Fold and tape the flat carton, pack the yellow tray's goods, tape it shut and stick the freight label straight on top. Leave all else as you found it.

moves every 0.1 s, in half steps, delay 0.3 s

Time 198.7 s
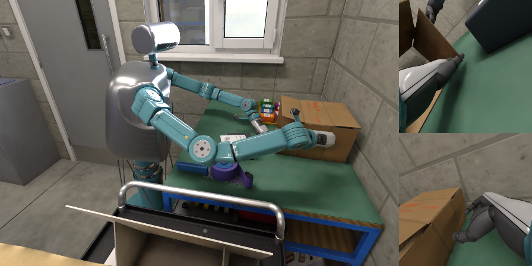C529 R605608427524555580596500471036t515511625i515581625m506544574e500601401 L573654487510598483455520587030t556396575i527357597m504346602e507605565

L492472502m502507507
L485454506
L472440507m500499500
L457436513m499495495
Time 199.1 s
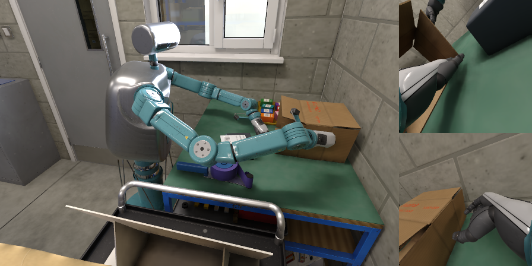C529 R605608427524555580596500471036t515511625i515581625m506544574e500602401 L573652487509598483455519587028t556396575i527357597m505350605e507604565

L441442517m499495494
L434452520m499496495e497480564
L444466517
L459478512
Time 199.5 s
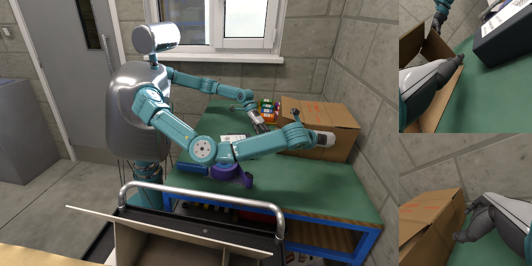C529 R605608427524555580596500471036t515511625i515581625m506544574e500601401 L566640490509598484455518587028t556396575i527357597m505350606e508600574

L480490506
hold
L500500500
hold
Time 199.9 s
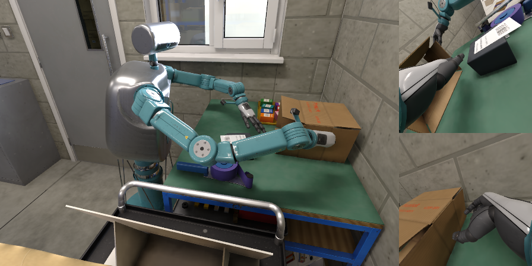C529 R605608427524555580596500471036t515511625i515581625m506544574e500601401 L555633493509598484455518587030t556396575i527357597m505346601e507597585

hold
Lt510507504i499504505m500503503
Lt522532520i498514515m500513512
Lt514562538i496524521m500530520
Lt480585545i496531521m499531517
Lt442587530m500530511
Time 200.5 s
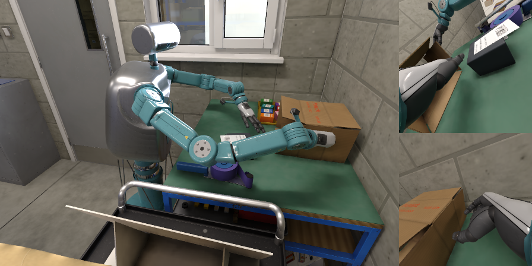C529 R605608427524555580596500471036t515511625i515581625m506544574e500601401 L555633493509598484455518588030t558397575i526357598m505347602e507597585

Li498513506m500517505
Lt470530499i499505502m500512502
Lt491512497
Lt494498500i500503501m500506500
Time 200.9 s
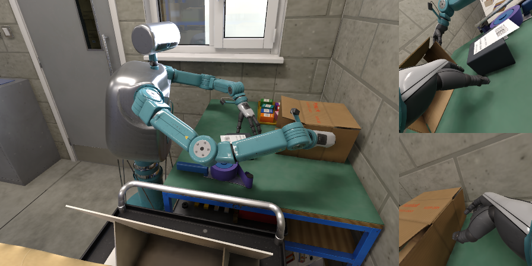C529 R605608427524555580596500471036t515511625i515581625m506544574e500601401 L555633493509598484455518588081t551481624i522389622m504382623e507597585

R498496501499502498500 L505496509497496499500t495490500i500508501m500509500
R496490502498502496500 L513490520492492497500t496485501i500511501m500513500
R495480503495502494500 L525480536483486493500t499487500i500513500m500513500
R493474504490502489500 L534474550478478491500t499488500i500512500m500512500
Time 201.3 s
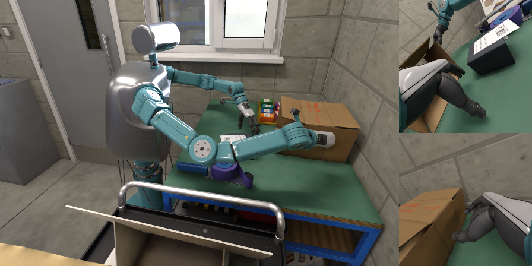C529 R605608427524555580596500471036t515511625i515581625m506544574e500601401 L555633493509598484455518588096t519511624i521395624m504394625e507597585

R491470505489502488500e485494479 L538472557474474489500t500496500i500512500m500512500
R490468507489502488500 L539470559472474490500t500496500i500505500m500505500
R491466505489502488500 L540470560472474490500t500497500i500504500m500505500
R490466507489502488500 L540470560471474488500t500491500i500505500m500502500
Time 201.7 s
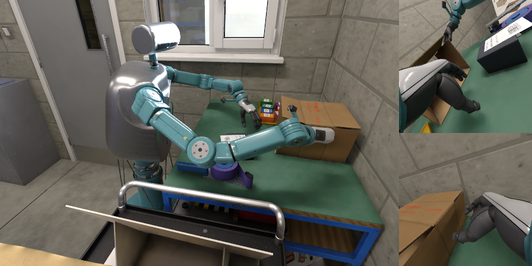C529 R604604427528557577595494470036t515511625i515581625m506544574e498602399 L560629500515596475447529580069t515494624i521410625m504409625e504599593

R491468505489504488500 L540472560471474488500t500499500i500502500
R492468506489504488500 L540470560471474488500t500495500i500504500m500502500
R491468505489502488500 L542470560474474489500t500502500i500499500m500501500
R489468505489502488500 L541472558474474489500
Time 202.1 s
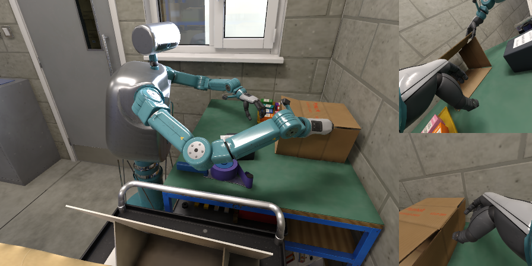C529 R602597428535560572593483469036t515511625i515581625m506544574e495600395 L569622512529587461437548561056t515488624i521418625m504417625e498605603

R491470505489502488500 L540472556474474489500
R491472505490502489500 L536474553474476489500
R494478505491502491500 L529480539479482490500
R497486504495502494500 L520488526487488493500
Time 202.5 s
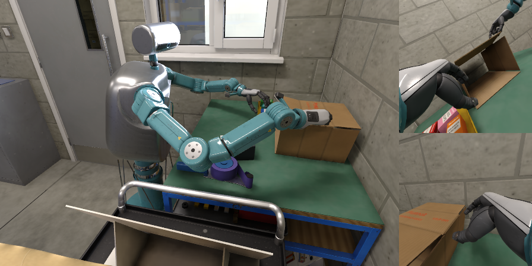C529 R600591429542562566591472469036t515511625i515581625m506544574e493599393 L578616524544575451432564537053t515487624i521419625m504418625e491612607

R498494501
L502498504497498499500
hold
hold
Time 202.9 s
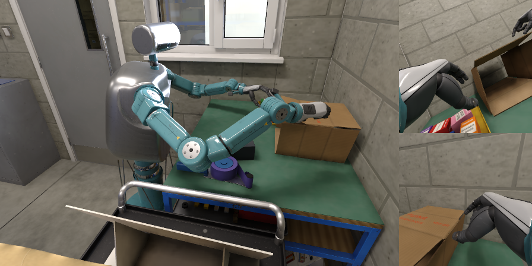C529 R599586430547563561588464469036t515511625i515581625m506544574e492598392 L584611532555565447433572518055t515488624i521419625m504418625e488618606

R503500501
R503500505 L500500504 B500500499
R505500513500498500500 L499500512500498500500 B500499497
R506500521 L497500520500496500500 B500498494
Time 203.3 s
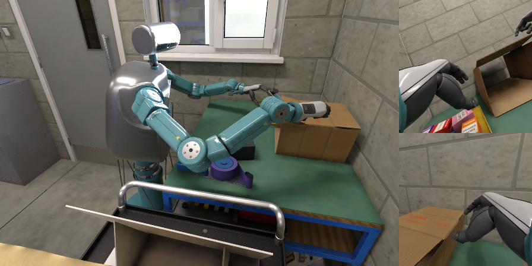C529 R599586430548563561588464469036t515511625i515581625m506544574e492598392 L585611533556564447433572517055t515488624i521419625m504418625e487619606

R509500527500496500500 L495500525500496500500 B500497491
R511500535500494500500 L497500533500496500500 B499496489
R515500544500494500500 L497500540500494500500 B499496487
R518500550500494500500 L493500545500494500500 B499496485
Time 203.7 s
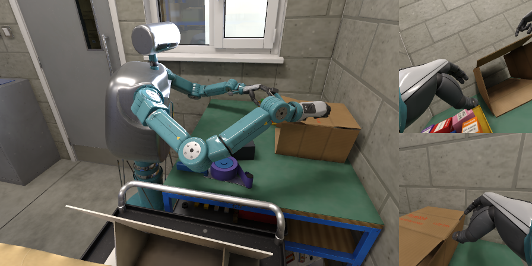C529 R600586431548563561588464469036t515511625i515581625m506544574e492599392 L585611533556564447433573516055t515488624i521419625m504418625e487619606

R520500556500494500500 L493502552500494500500 B500495483
R520502562500492500500 L492500558500492500500 B500494482
R523500566500492500500 L492500561501490502500 B499494480
R524500570500492500500 L490500565501490502500 B499493479
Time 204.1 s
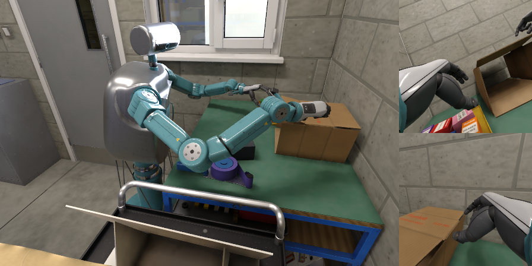C529 R599586430547563562588464469036t515511625i515581625m506544574e493599392 L585611533556564447433572516055t515488624i521419625m504418625e487619606

R523498573500490500500 L489500569500492500500 B499493478
R525502575500490500500 L490500569500492500500 B499493477
R526500577500490500500e533490541 L490502570500490500500 B499493477
R525498578500492500500e533488540 L489500571500490500500 B499493477
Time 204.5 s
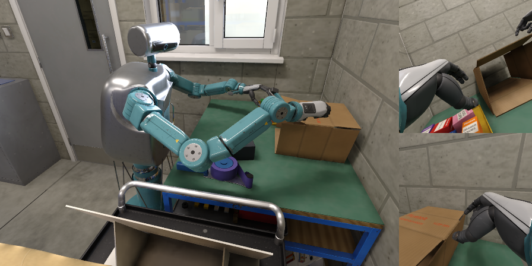C529 R600586431547563561588464469036t515511625i515581625m506544574e493599392 L585610533556564447433572516055t515488624i521419625m504418625e487618606

R526498575500492500500 L489500570500490500500 B499493477
R524502575500490500500 L491500570500490500500 B499493477
R524500573499490498500 L491500566500492500500 B499493478
R523498569499492498500 L489500563500492500500 B499493479
